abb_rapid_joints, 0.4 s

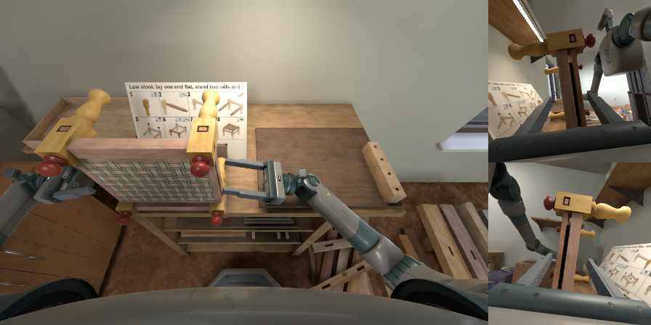R joints 11 28 -39 110 -49 46 -92, 425 49 165, 0 97 26, 100 0 0, 87. L joints 3 55 -8 71 -21 105 -101, 425 432 165, 0 -97 26, -100 0 1, 88. Torso joints 775. Base. Head 0 54. Camera 126 2 650, 58 0 -81, 0 -100 0
T_ROB_R: MoveAbsJ [10.8,28.1,-38.9,109.8,-48.9,45.6,-91.9], vmax, fine, tool0;
T_ROB_R: g_MoveTo 87.2;
T_ROB_L: MoveAbsJ [2.7,55.0,-7.9,70.6,-20.6,104.8,-101.3], vmax, fine, tool0;
T_ROB_L: g_MoveTo 88.1;
Set_torso [775.1];
Set_base [0.0,0.0,0.0];
Set_head [0.1,54.4];

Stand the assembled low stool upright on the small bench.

T_ROB_R: MoveAbsJ [12.4,25.4,-42.0,111.1,-52.5,41.2,-89.8], vmax, fine, tool0;
T_ROB_L: MoveAbsJ [-0.1,54.8,-7.3,79.5,-20.4,97.9,-100.7], vmax, fine, tool0;
Set_base [-0.1,0.0,0.0];
